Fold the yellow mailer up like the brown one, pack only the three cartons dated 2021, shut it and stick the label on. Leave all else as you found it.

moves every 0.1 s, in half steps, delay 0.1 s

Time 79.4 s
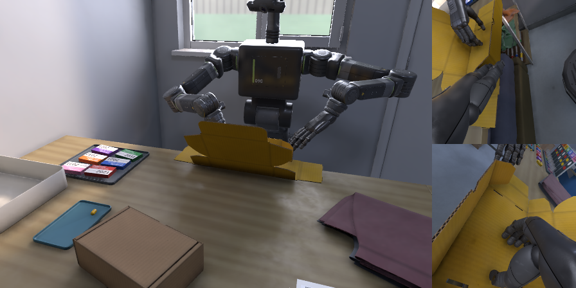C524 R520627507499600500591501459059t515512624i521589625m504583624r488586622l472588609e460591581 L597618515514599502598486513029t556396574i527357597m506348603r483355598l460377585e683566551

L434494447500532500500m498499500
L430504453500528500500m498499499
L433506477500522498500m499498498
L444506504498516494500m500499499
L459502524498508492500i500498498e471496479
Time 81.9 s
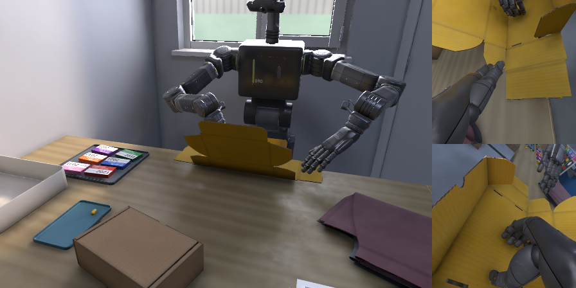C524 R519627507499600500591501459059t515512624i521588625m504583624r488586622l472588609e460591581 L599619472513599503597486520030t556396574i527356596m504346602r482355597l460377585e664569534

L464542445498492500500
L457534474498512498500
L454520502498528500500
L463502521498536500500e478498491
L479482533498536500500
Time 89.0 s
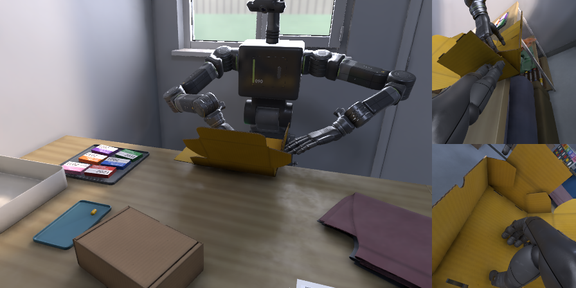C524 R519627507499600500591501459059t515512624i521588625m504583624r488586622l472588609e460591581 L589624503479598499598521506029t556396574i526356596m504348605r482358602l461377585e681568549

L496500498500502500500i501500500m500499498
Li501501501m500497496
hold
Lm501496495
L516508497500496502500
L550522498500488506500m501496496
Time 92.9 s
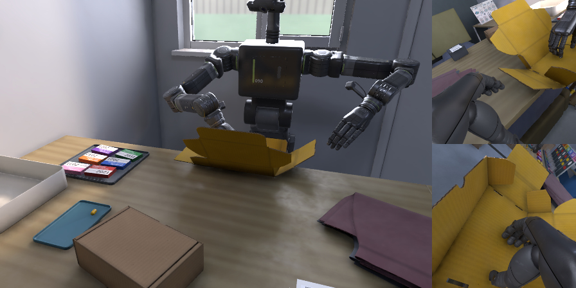C524 R519627507498600500591502459063t515509625i521590625m504585625r488587622l472589609e459590581 L609605498463592510563517576095t515509624i521400626m504397626r488396621l472398603e694558568

R439446522511516482500m500514500l500510496 L484508507512492500500t500499500i499500500m500499500r500505500l500499500
R423458527513522473500i500507499r500508499l500506497 L486508509510492502500t500494501i500504501m500501500l500501500
R419468525515524469500t500497499 L488510508510490502500t499500500i500501500
R421478525515524467500r500501500 L488512508510490500500t500496501i500501500m500501500
R419478521517524467500 L486510507510490500500t500490501i500504501m500502500
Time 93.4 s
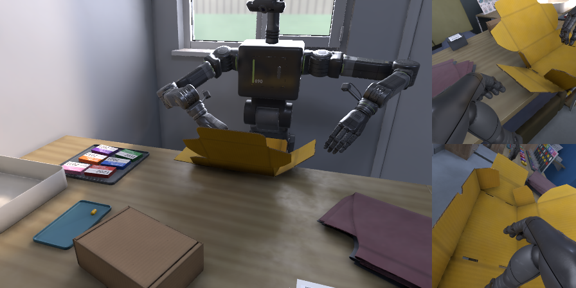C524 R505617513514599509584493447096t515491624i521602626m504603625r487604621l472602604e451588590 L606608499461591516557510582081t515500625i521406626m504402626r488403621l473405607e693559566

R419482517515524469500 L486510507510492502500t501483501i500508501m500503500l499497499
R422484511515524469500e478496539 L486510507510492502500t500486500
R426492503515528471500 L488512506512492500500t500510499i500495499m500500499
R430496491515530471500 L488510506512490500500m500499500
R435504481515530473500 L488510504510490502500
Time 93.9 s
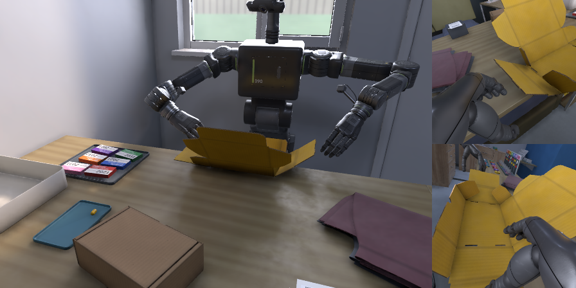C524 R487613516543589515567480429096t515490623i521602625m504604625r487604622l472603603e445588600 L603611500459589521550502586065t515488626i521411627m504405625r488403621l472403606e692560564

R437508472515532475500 L488510506510492502500
R439510468515532477500 L488512506510492502500t500502499
R441510464513534477500 L488510506512492500500
R446514462513532477500 L488510506510492500500
R454520462513532479500 L488510506510492502500
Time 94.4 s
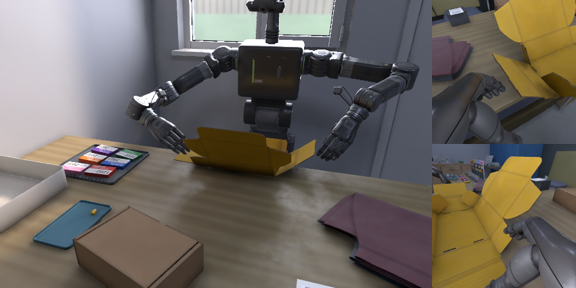C524 R473614509564576511541478411096t515490623i521602625m504604625r487604622l472603603e446590599 L600614502457586526544494590083t515502625i521404626m504404626r488403621l472403606e691561561

R493534462509522486500 L488512508510490502500
R533544465 L488510506510490502500
R571536471 L488510506510492500500
R581516479e514518497 L488510506510492500500
R580504487e508514504 L488510508512492502500
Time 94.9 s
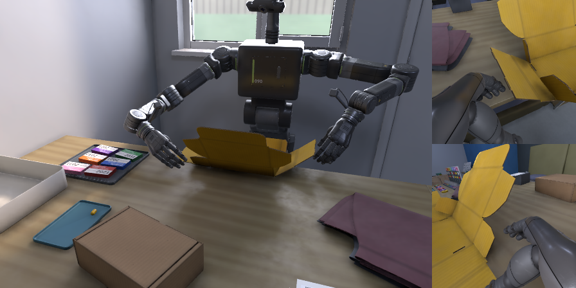C524 R474622500573568505524481405096t515490623i521602625m504604625r487604622l472603603e451594594 L596617503454584530537487592084t515503624i521404626m504404626r488403621l472403606e689562559

R570502493e506512504 L488510508512490502500
R560502496 L484510509510490502500
R550504498 L480510509508490500500
R530512501 L480506509506492500500e491498486
R514520503 L480504509502494500500
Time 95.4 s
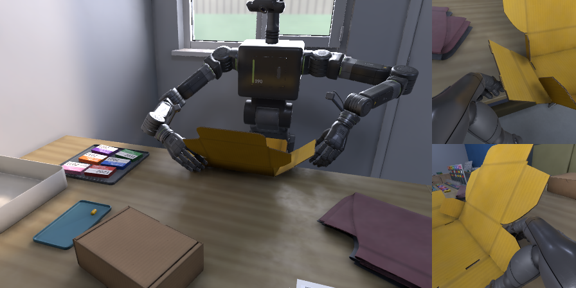C524 R490623497573568505524481405096t515490623i521602625m504604625r487604622l472603603e453597594 L593620505451580534530478593084t515503624i521404626m504404626r488403621l472403606e687564556

R502524504 L480500509500496500500
R500528504 L480502509500496500500
R502534506t495501500 L480502507500496500500
R504538506t491501500 L482502507500496500500
R504534508t488501500 L488500504
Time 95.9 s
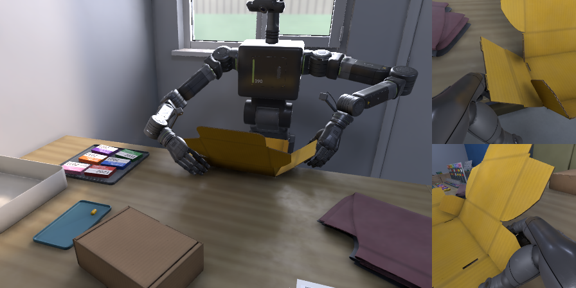C524 R492627497573568506524482405096t526489623i521602625m504604625r488604622l472603603e454598594 L588621506450580533525477594084t515503624i521404626m504404626r488403621l472403606e686564554

hold
Rt481501500
Rt479501499r497499500
Rt477501499r496499500
Rt475501498
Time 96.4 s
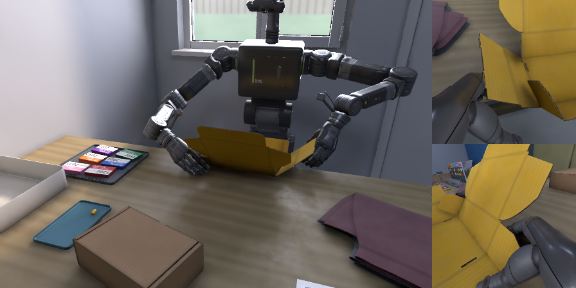C524 R491627497573568506524482405096t528490624i521602625m504604625r489605621l472603603e455598593 L587621507449580533525477594084t515503624i521404626m504404626r488403621l472403606e685565553

Rt473502498r496498501
Rt473502497 L500498500
Rt472503497
L500500500
Rt472504497
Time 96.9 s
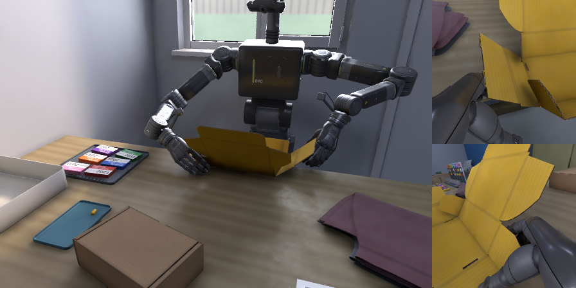C524 R492627497574568506524483404096t524489624i521602625m504604625r487605621l472603603e455598593 L587621507449580532525477594084t515503624i521404626m504404626r488403621l472403606e685565553

Rt474505497r498497501
Rt477504498
R504534508490494504500t476505498 L494496500494498500500
R508530510482486509500t480504499 L488492504482492503500
R515526513476480513500t480504499r499496501 L484488509472490507500
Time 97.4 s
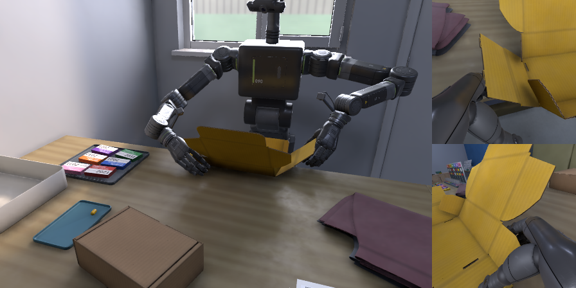C524 R492627497573569506525481405096t525490624i521602625m504604625r486605621l472603603e455598593 L587621507449580530524480595084t515503624i521404626m504404626r488403621l472403606e685565554

R517526515472476513500t480503499r501499500 L484486511468488507500
R519524515470476513500t483501500r502501500 L482486513468488507500
R519524515470476513500t487501500i500499500m500499500r502497499l500497502 L482486513468488509500
R521524515470478513500t487505501i500497501m500498500r501496500l500496502 L482488511468490509500
R523524515470476513500 L482488511468490509500
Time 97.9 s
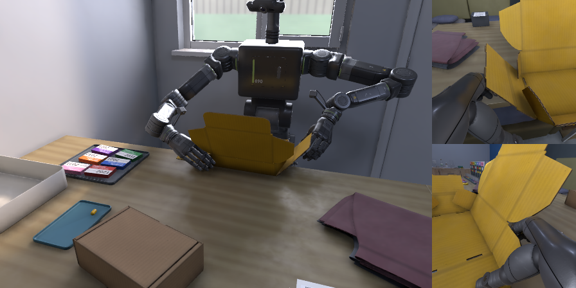C524 R494625499563577507544471415093t531494625i520600626m504603625r487601622l472601604e455598592 L583618509441581503515507599084t515503624i521404626m504404626r488403621l472403606e688567558

R519524513474482511500i501498500m500496500r500497500l500498501 L486490509476490507500
R514526509482490505500t483500501r500496500l500497501 L492492504486494505500
R510528506488496500500t482498501r500496500l500497502
Rt482494499i501508498m500503500r500507500l500505498
Rm500504500
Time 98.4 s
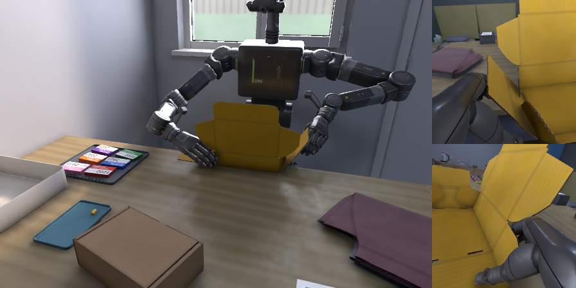C524 R495625501558581505555466423082t534500626i520594627m504599625r488596622l472596606e456598591 L581616511438578489509521597084t515503624i521404626m504404626r488403621l472403606e688571559

Rt481492499
Li500500499
Rt481492499
L500502496
Ri500505499
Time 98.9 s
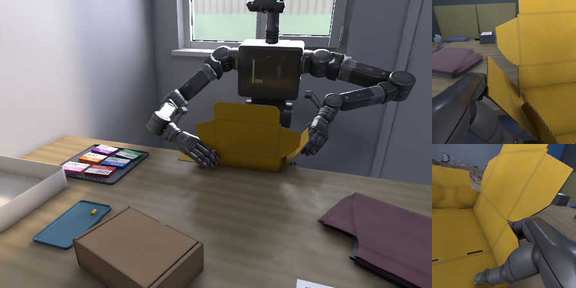C524 R496625501558581505555466423087t534499625i521598626m504603625r488604622l472603603e456598591 L581616510438578489509521597084t515503624i521404625m504404626r488403621l472403606e688571559

Li500500501
hold
Rt481494500i501498500m500496500r500490500l500492504
hold
R508530504e506510512 L498502500e498494498
Rt481492499i501507498m500504500r500508500l500506497e512502512 Le496490500
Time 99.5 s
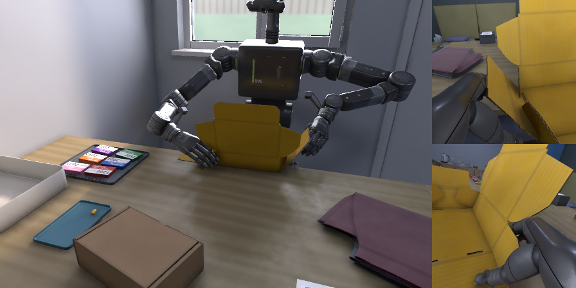C524 R496625501558581505554466423084t534499625i520596627m504600625r488596622l472597606e456598591 L581616510438578489509521597084t515503624i521404626m504404626r488403621l472403606e688571559

R508530504e518494511 Le494484502
Rm500504500e524492509 Le494482504
Re528488509 Le494480504
Re528488507 L500500498e494480504
R508528504e524490507 Le494482502
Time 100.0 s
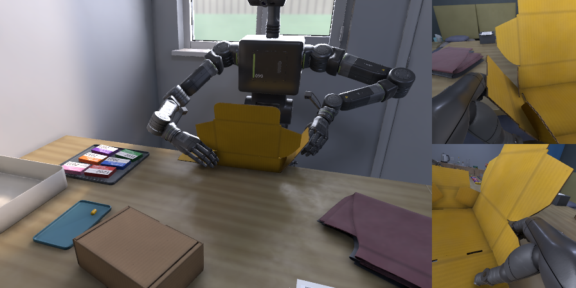C524 R496625500558581505554466423088t535499625i520599626m504604625r488604622l472603603e459592590 L581616510438578489509521597084t515503624i521404626m504404626r488403621l472403606e687567559

Re520498507 L500500498e496486502
Le496492500
hold
hold
hold
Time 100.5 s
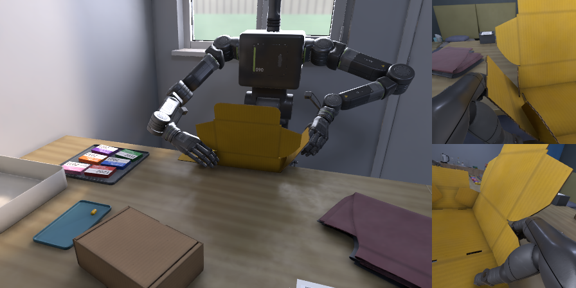C524 R496625500559581505554466423088t535499625i520599626m504604625r488604622l472603603e462587590 L581616510438578489509521597084t515503624i521404626m504404626r488403621l472403606e686564560

hold
L498496498
L496496502
R510526508488494500500 L499498522500494498500i500500499
R510526510484490501500 L504500542500486498500
R510524510482488501500 L502500550498478498500
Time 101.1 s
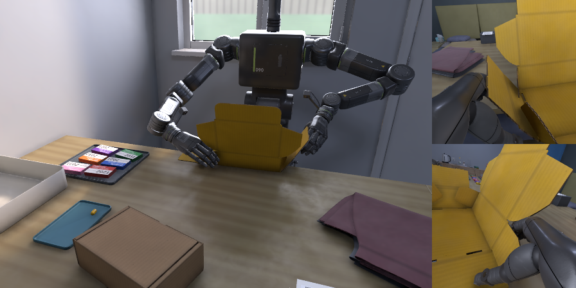C524 R496625501558581506556465425088t535499625i520599626m504604625r488604622l472603603e462587589 L581616513439578487507521598084t515503624i521405625m504404626r488403621l472403606e686564560

R510524512482488501500 L496498546494472498500
R512526510484486501500 L485496535492466498500
R510526510484486501500 L479494525490462496500i500499501
R508526510484486501500 L475494517488462496500
R506524510484488501500 L473494515488462494500e417586471
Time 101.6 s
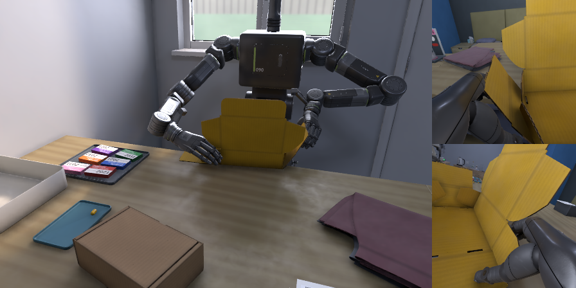C524 R498624502556582506564462433085t536502625i520599626m504604625r488604622l472603603e463587588 L579615521447578467481527594084t515503624i521403625m504404626r488403621l472403606e680576559

R506524508486492501500 L472494513488462494500e407582476
L472494511490466494500i500501500e405574480
L474492497492480496500e433546485
L473490481494496496500e463514483
L475486469494506496500
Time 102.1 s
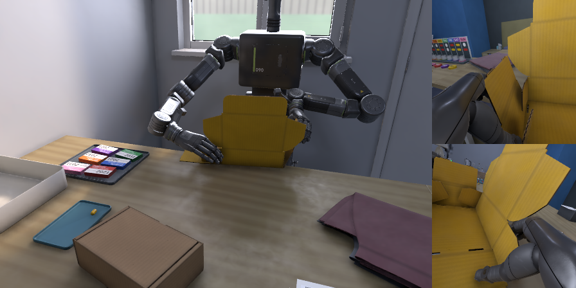C524 R498624503555583506567460437083t537504626i520599626m504604625r488604622l472603603e464587587 L574613523459575448460536584083t514502624i521404626m504404626r488403621l472403606e661593554

L477486469494512496500
L479486473490520496500
L481488475486528499500
L483490479484534499500t502500501
L485492483484534501500
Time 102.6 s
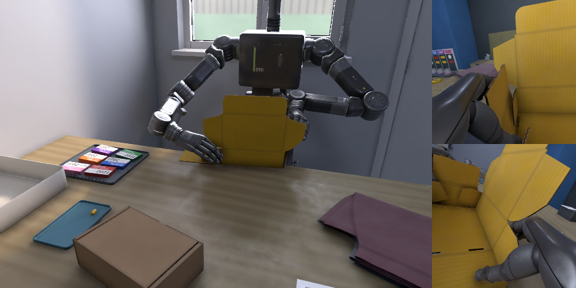C524 R498624503555583506567460437083t537504626i520600626m504604625r488604622l472603603e464587587 L569610516453572449474544586084t515503624i520404626m504404626r488403621l472403606e662589551

R504526504 L490494488488524500500i502500500
L496496494t499498500r500502500l500501501
R504526504492496500500 Lt498491501i502505501m500502500r500505500l500504502
Lt498484502i502509502m500504500
Lt498480501i502511502m500505500
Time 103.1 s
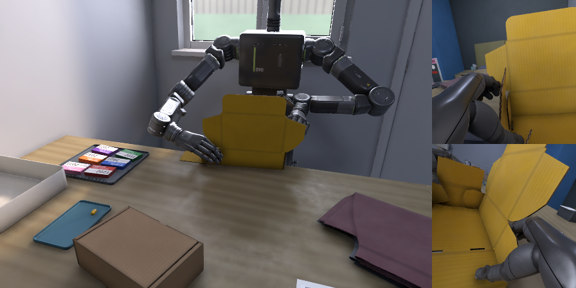C524 R498624503556583506566459437081t537506626i520600626m504604625r488604622l472603603e464587587 L567609515447568450485550585081t517499625i519402625m504406626r488407621l472406608e667585552

Lt498487501i502509502m500503500
Lt499494500i502507501r500502500l500501500
Lt498501500i502505501m500499500
R502526504492500502500 L498500494t498505499i502503500m500498500e504488492
R498526502492504502500 L493500484502508498500t498507499
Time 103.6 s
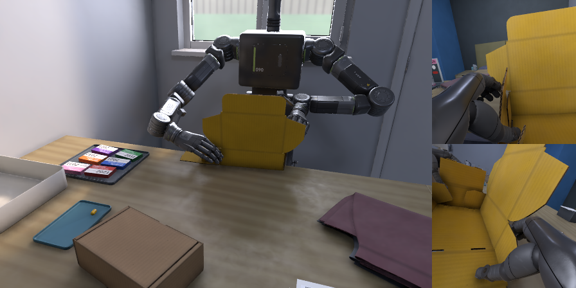C524 R498624502556582505566459437081t537506626i520600626m504604625r488604622l472603603e464587587 L567609515447568450484550585070t517491626i519404626m504408626r488409621l472408608e667585552

R492526502492506502500 L491500474502512498500t498506499i502502500m500498500
R490526500494508500500 L491500470500512500500t498504500i502500500
R488524500494508500500 L491502470500512500500t498503500
R486524501492508500500 L489502470500512500500
R486524501492508500500 L489500470500512498500t499502500m500499500
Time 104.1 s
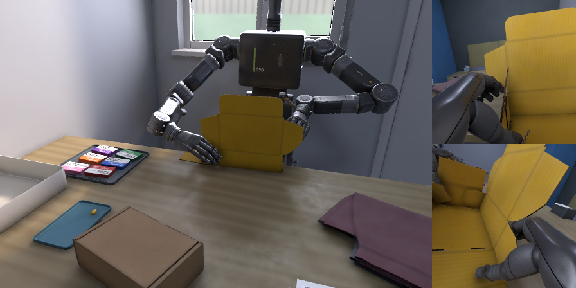C524 R496625502556583502562459433080t538507626i520600625m504604625r488604622l472603603e462588590 L565609509443568454491550586079t516499625i520405625m504406626r488410621l472408608e668581550

R484524501492508502500 L487500472500510498500
R484524501492508502500 L487500472500510500500
R482522501492508502500 L487500472502510500500t499497500i501502501m500501500
R484524501496504498500 L489500476500508500500t500493501i501504501m500502500
R488526500500498492500 Lt500491501i500505501
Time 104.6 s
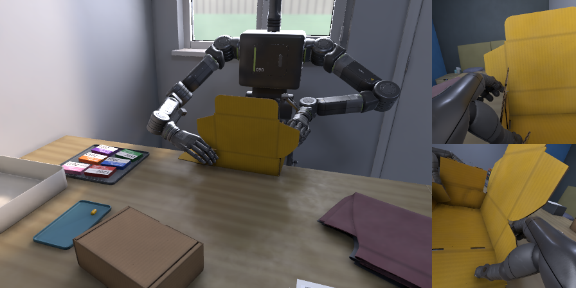C524 R494625501557582497556459428081t539507626i521602625m504604625r488604622l472603603e461590593 L563609502439569460498550587078t515498625i520405626m504406626r488410621l472408608e669578549

R492526500502494488500 L494500496500502500500t500494500
R494526502503492486500 Lt500497500i500503500
R496526502503492486500 Lt500501500
R496526504501492486500 Lt500502500r500501500l500501501
R498524504500494490500 Lt500503499i501502500
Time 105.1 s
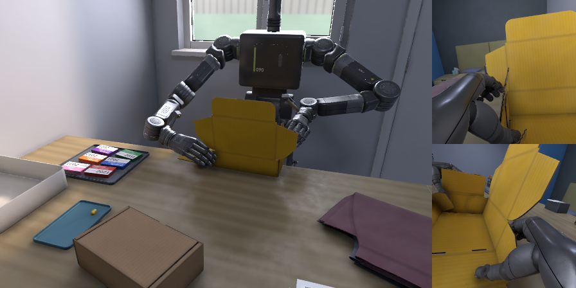C524 R494625501566575504554457428082t538507626i521603625m504604625r488604622l472603603e464588588 L562609502439568460499550587074t515495626i520405626m504407626r488410621l472408608e669578549

Lt500503499
Rt478482498 Li501501500
Rt474479496i500501500 Lt500504500i501500500m500498500r500493500l500494498
Rt471476495 L498500500
Rt468473493 L500500502t500503500
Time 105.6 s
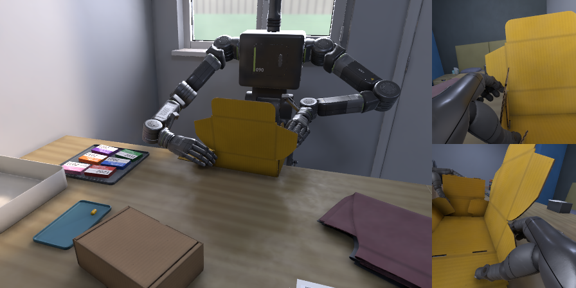C524 R494625501569572506553456428084t537505626i521604625m504604625r488604622l472603603e466587585 L562609502439568460499550587078t515498625i520405625m504406626r488407621l472407608e669578549

Rt466472491 L512494508m500499500
Rt463471489 L527490513i501500500e529478513
Rt461470487 L535486517
Rt463468486 L537488519t500502499
Rt458469483 L537494517506502498500m500499500
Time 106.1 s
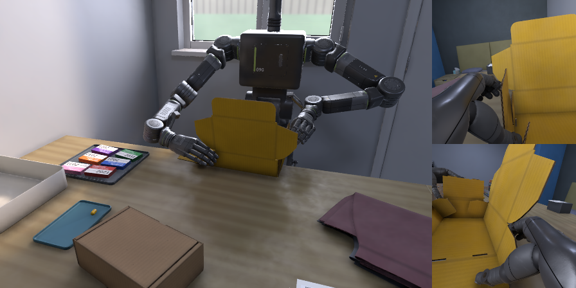C524 R495624500569572506553456427089t533500626i521604625m504604625r488604622l472603603e467587585 L568607505439568460499550587080t515500625i521404625m504405626r488404621l472405607e673575551

Rt459468482 L539502515514504497500
Rt461469482 L538514511524506495500t500501500
Rt461472482 L536526511528506497500t500501500i500499500
Rt460476482 L527532513524500499500
Rt459481484 L512522510512496502500
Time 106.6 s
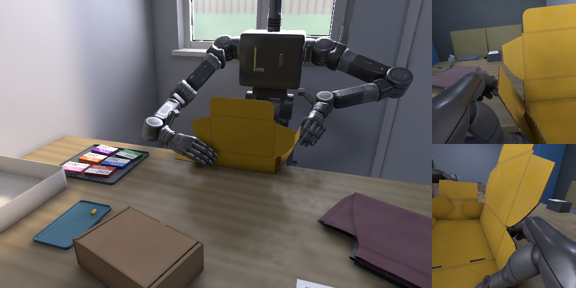C524 R494623500568573507553457427096t530483621i521604625m504604625r488604622l472603603e466586584 L578610509439575473503536593083t515502624i521404625m504404626r488403621l472404607e683567557

Rt460487487 L500510504
Rt461493490
Rt462499494
R496502496500500500500t464503496
Rt464506498
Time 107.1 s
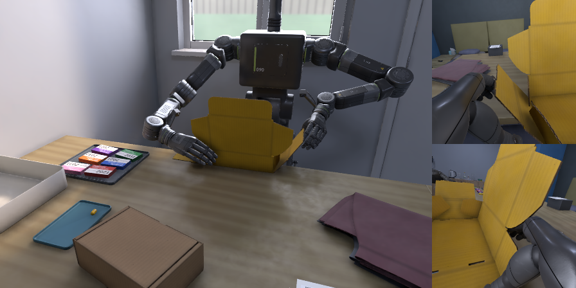C524 R494623501566575510554463425096t522472616i521604625m504604625r488604622l472603603e465586584 L580612511439575474501533594083t515502624i521404625m504404626r488403621l472404607e684567558

Rt468509499
Rt478513501
Rt480518503
Rt481520503
Rt482523504
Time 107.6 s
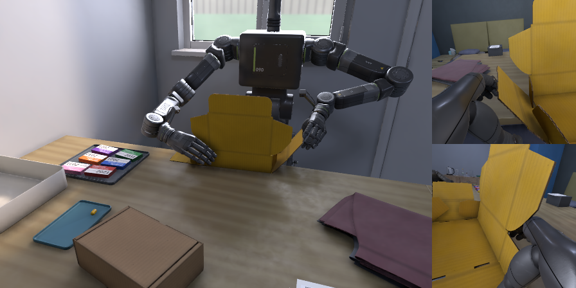C524 R493622500565575510554463424096t510474617i521604625m504604625r488604622l472603603e465585585 L579612511439575474501533594083t515502624i521404625m504404626r488403621l472404607e684566559

Rt484524504
R504530504488496492500t485524503 L500504500502498500500
R504552512478494489500t486526504 L502512506504496502500
R507566514471492487500t486527504 L498518510502488502500
R511570514t484528504 L490516512498476500500
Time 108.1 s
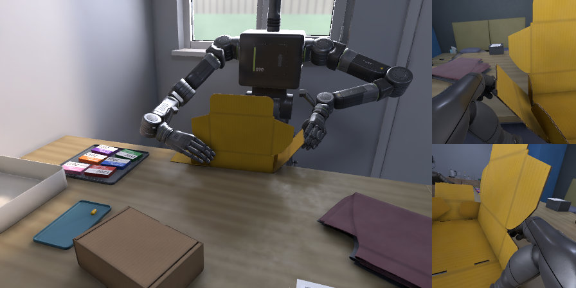C524 R492621500566575507555458427096t513481620i521604625m504604625r488604622l472603603e465585584 L580613512439575474499532595083t515502624i521404625m504404626r488403621l472404607e684567559

R498504494502500500500t483528504 L498498490502504500500
Rt483527504
Rt484522501
Rt499504500 L500496504
Rt501497500
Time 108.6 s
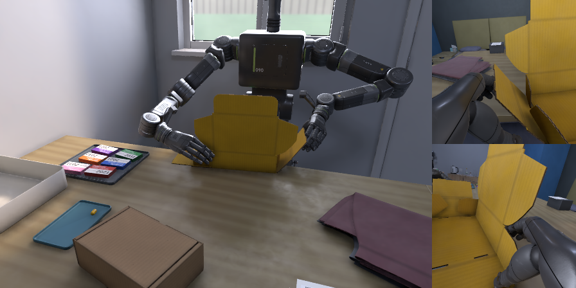C524 R491621499564576509557461427081t503508626i521604625m504604625r488604622l472603603e465584583 L580613511439575475499531595083t515502624i521404625m504404626r488403621l472404607e684567559

Rt504492500i500499500 L496498510498498500500
Rt504488499 L489500526498492500500
Rt504486498 L482502545498488500500
Rt505484497 L478502555500486502500
Rt506483497 L476500553498482502500e463550487
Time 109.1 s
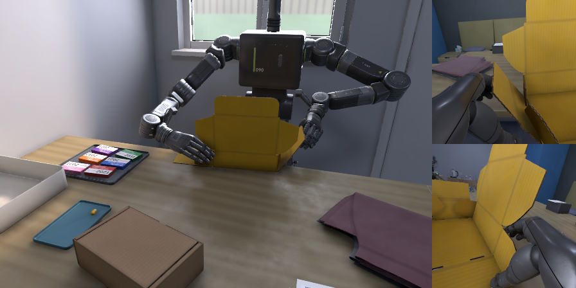C524 R492621499566575507555458428086t509503626i521603625m504604625r488604622l472603603e465585583 L578613516440575470494532594083t515502624i521404625m504404626r488403621l472404607e683571559

Rt505483496i501501500 L472498543494474500500i500501500e441568480
Rt503486496i501500500 L469498533490468498500e421584477
Rt501490496 L469498525490462496500e405592482
Rt499493497i500499500 L471498519490462496500e397588488
Ri499501500 L469496515488462496500e392584498
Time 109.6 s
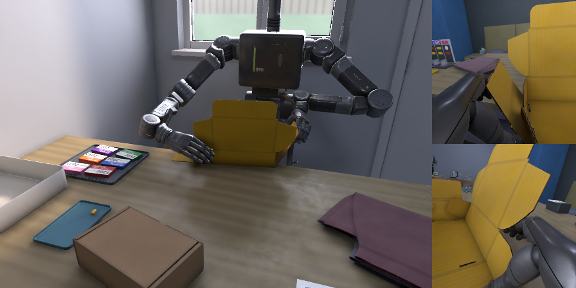C524 R491621499566575507555458428096t518487623i522603625m504604625r488604622l472603603e466585583 L572613525450572452471538588083t515502624i521405625m504404626r488403621l472404607e668588555

R498502502500502498500t497496499 L472498511490466496500e404576512
R496502500506508496500t497497499 L482496495e449548518
R494504498510514496500t496499499 L491496476498496498500e491520520
R494504498512518494500t497500500 L497498466500506498500e515502513
R494502496514518493500t496502500 L497498466500508500500
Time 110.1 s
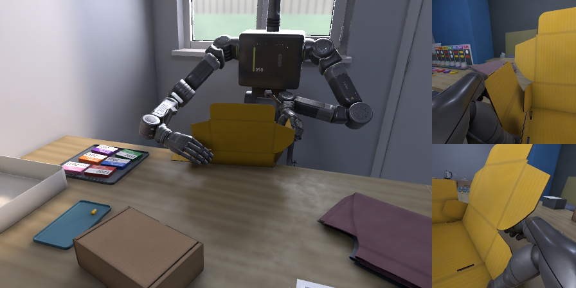C524 R491622499569573506548461422096t517484621i521604625m504604625r488604622l472603603e465586585 L567612522461571441458543580083t514502624i521405625m504404626r488403621l472404607e652602558

R494502496514518493500t497504501 L497496468500508500500
R494502496512518494500t497505501 L497496468500508500500t502501500
R492502496512518492500t497505501 L499496474500506500500
R494502496512518492500t499505502 L501498480500506500500
R494502496512518492500 L503498484500506500500
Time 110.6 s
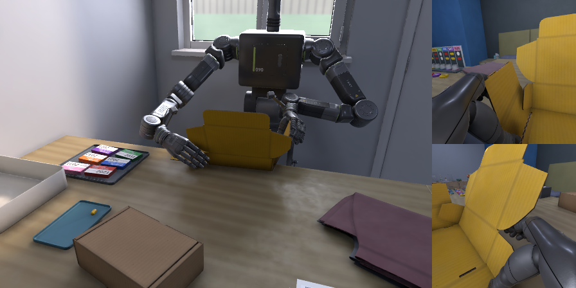C524 R489622497573568504535468412096t514488622i521604625m504604625r488604622l472603603e463588588 L566612515457571443462543582083t515502624i521405625m504404626r488403621l472404607e655599556

R494502498512516494500t500503501 L505498484500506500500
R494502498512516492500t497503500 L503498484500506502500
R494500498514516491500t500501500 L501498484500506502500t500500501
R496498498514510491500t501498500 Lt499500500
R498494498512504494500t503498500
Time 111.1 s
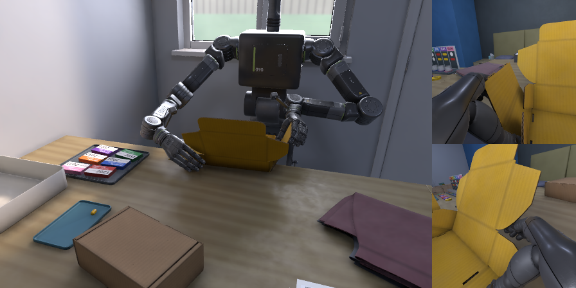C524 R488623496578563501521476405096t513492624i521604625m504604625r488604622l472603603e462589592 L567612511454570446466543584084t516503625i521405625m504404626r488403621l472404607e659596556

R500492496512500494500
R500492498512500494500
R500494500508500496500
hold
hold
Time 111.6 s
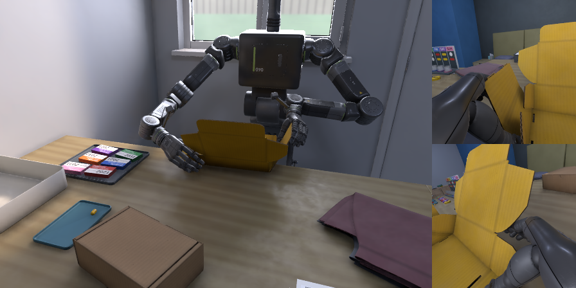C524 R488622496581558506519484403096t515490624i521604625m504604625r488604622l472603603e463588589 L567612511454570446466543584083t515503624i521405625m504404626r488403621l472404607e659596556

hold
hold
Lt499499500
L500498504
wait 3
R494496510494502496500t500504501i500496501m500496500r500497500l500497501 L506496512t499500500
R487496521486504493500t500507502m500499500r500496500 L513494522
